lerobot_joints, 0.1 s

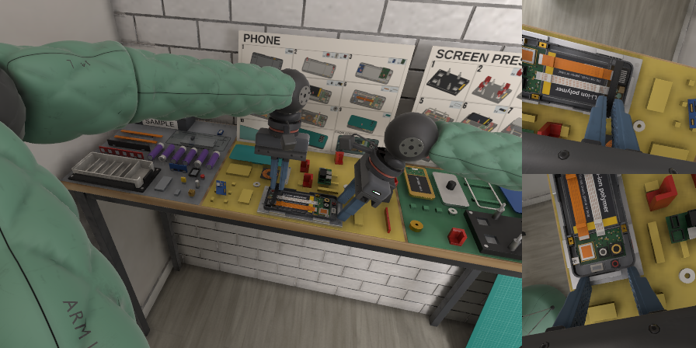R joints 94 8 -87 91 97 -71 -9, 712 290 19, -1 39 -92, 100 3 0, 46. L joints -42 127 35 100 121 -83 31, 726 443 40, -21 0 -98, -3 100 0, 8. Torso joints 443. Camera 190 362 488, 77 17 -62, 24 -97 3
{"right_j1.pos": 94.2, "right_j2.pos": 8.0, "right_j3.pos": -86.8, "right_j4.pos": 91.0, "right_j5.pos": 97.1, "right_j6.pos": -71.1, "right_j7.pos": -8.8, "right_grip.pos": 42, "left_j1.pos": -41.9, "left_j2.pos": 127.5, "left_j3.pos": 35.0, "left_j4.pos": 100.0, "left_j5.pos": 121.3, "left_j6.pos": -83.4, "left_j7.pos": 30.9, "left_grip.pos": 7, "t1.pos": 443.1}

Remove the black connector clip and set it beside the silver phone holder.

{"right_j1.pos": 93.4, "right_j2.pos": 7.3, "right_j3.pos": -86.5, "right_j4.pos": 90.9, "right_j5.pos": 96.4, "right_j6.pos": -69.0, "right_j7.pos": -8.2, "right_grip.pos": 42, "left_j1.pos": -40.7, "left_j2.pos": 126.2, "left_j3.pos": 34.3, "left_j4.pos": 98.9, "left_j5.pos": 121.0, "left_j6.pos": -85.0, "left_j7.pos": 29.0, "left_grip.pos": 7, "t1.pos": 442.9}
